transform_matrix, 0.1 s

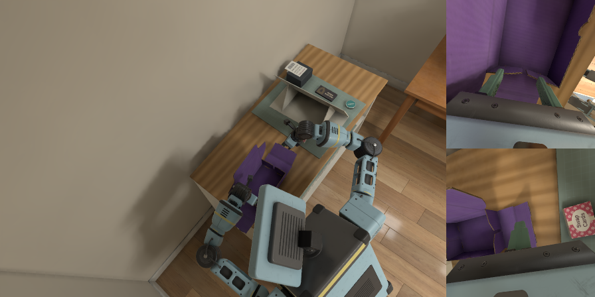R 558 -348 128, 38 23 -89, 18 -97 -17, 0. L 502 -13 78, 5 -15 -99, -98 -18 -2, 69. Base. Camera 122 207 1562, 41 -20 -89, -68 -72 -16
right matrix: 0.906 0.177 0.385 0.558 0.093 -0.969 0.227 -0.348 0.413 -0.170 -0.895 0.128; gripper: 0.000
left matrix: 0.178 -0.983 0.048 0.502 -0.971 -0.183 -0.155 -0.013 0.161 -0.019 -0.987 0.078; gripper: 0.069
base: 0.000 0.000 0.000

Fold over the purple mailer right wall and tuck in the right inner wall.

right matrix: 0.910 0.175 0.375 0.568 0.060 -0.953 0.297 -0.374 0.409 -0.248 -0.878 0.110
left matrix: 0.184 -0.983 0.028 0.502 -0.972 -0.186 -0.145 -0.011 0.147 0.000 -0.989 0.063; gripper: 0.072
